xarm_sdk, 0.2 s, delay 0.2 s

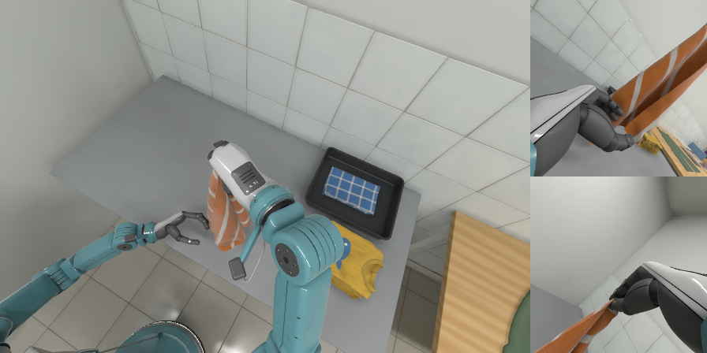R 630 -81 1317, 36 57 -74, 31 68 67, 0, tips 14 41 125, 19 51 126, 4 47 125. L 568 -14 937, 3 -100 -5, -100 -3 0, 40, tips 15 -20 125, 21 -74 125, 4 -74 125. Base. Camera 452 -232 1692, 45 15 -88, 44 -89 7
right.set_servo_cartesian([630.3, -81.0, 1316.6, 138.2, 3.9, 152.2])
right.set_gripper_position(0)
right.move_thumb(14.1, 41.4, 124.7)
right.move_index(19.4, 51.3, 125.8)
right.move_middle(3.9, 46.6, 125.4)
left.set_servo_cartesian([567.6, -13.6, 936.6, -178.7, -87.1, -89.7])
left.set_gripper_position(350)
left.move_thumb(14.9, -19.6, 124.5)
left.move_index(20.8, -74.1, 125.1)
left.move_middle(4.0, -74.2, 125.2)
base.move(0.0, 0.0, 0.0)

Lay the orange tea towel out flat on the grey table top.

right.set_servo_cartesian([630.1, -81.1, 1316.9, 138.2, 3.9, 152.2])
right.move_thumb(17.4, 61.7, 116.5)
right.move_index(19.4, 37.5, 120.1)
right.move_middle(4.8, 40.1, 121.8)
left.set_servo_cartesian([570.7, -23.4, 936.0, -178.5, -87.2, -92.7])
left.set_gripper_position(351)
left.move_thumb(14.8, -19.2, 124.6)
left.move_index(20.8, -74.2, 125.8)
left.move_middle(4.0, -74.0, 125.8)
base.move(0.1, 0.1, 0.0)
